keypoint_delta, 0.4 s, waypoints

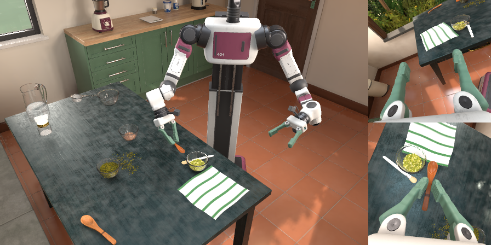R -52 810 1034, 39 82 -43, -71 -3 -70, 8. L 420 800 1031, -76 40 -51, -53 8 85, 96. Camera 963, 0 57 82, 100 1 0

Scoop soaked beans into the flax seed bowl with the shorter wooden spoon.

R570508485464531558477533559 L415509491521521525453509553
